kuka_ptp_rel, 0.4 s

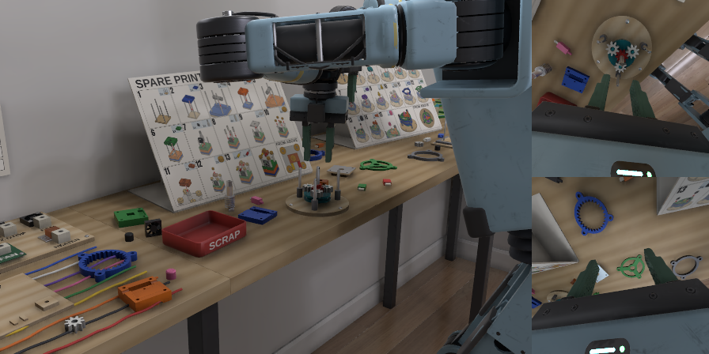R joints 111 55 -95 101 -89 87 -116, 491 -305 164, 0 0 -100, -29 -96 0, 73. L joints 104 29 -95 123 -98 86 -158, 354 83 118, 0 1 -100, -95 -31 0, 33. Torso joints 465. Base. Camera -167 1088 429, 52 -80 -30, -84 -54 0

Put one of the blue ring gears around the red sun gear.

R: PTP_REL {A1 -8.23, A2 -12.57, A3 -1.47, A4 -16.93, A5 -4.04, A6 -7.79, A7 -13.76}
R: GRIP(95.3)
L: PTP_REL {A1 0.05, A2 -0.01, A3 0.02, A4 0.12, A5 0.00, A6 0.04, A7 0.12}
